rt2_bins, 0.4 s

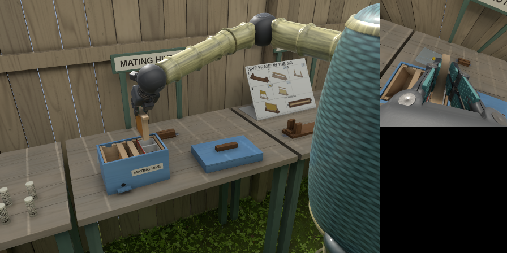R 802 145 1133, 71 -22 -66, -29 -96 0, 21. Base. Camera -78 685 1553, 67 -60 -44, -67 -74 -2

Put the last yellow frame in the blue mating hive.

0 127 196 125 128 127 122 220 128 128 128
